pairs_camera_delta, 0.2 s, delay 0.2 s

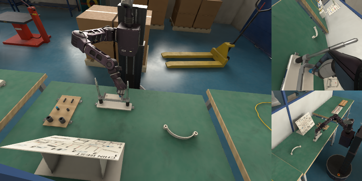R -100 25 793, -21 80 56, 78 49 -40, 0, tips 12 35 104, 14 42 105, 6 36 62, -8 34 55, -18 33 50. Base. Camera 741, 6 -68 -73

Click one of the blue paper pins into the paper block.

position x=-1 y=+10 z=+11 rotation rx=+0.5 ry=-0.1 rz=+0.1 thumb thumb_x=+1 thumb_y=+13 thumb_z=-5 index index_x=+2 index_y=-13 index_z=-5 middle middle_x=+0 middle_y=+0 middle_z=-4 ring ring_x=+0 ring_y=+0 ring_z=-3 little little_x=+0 little_y=+0 little_z=-3
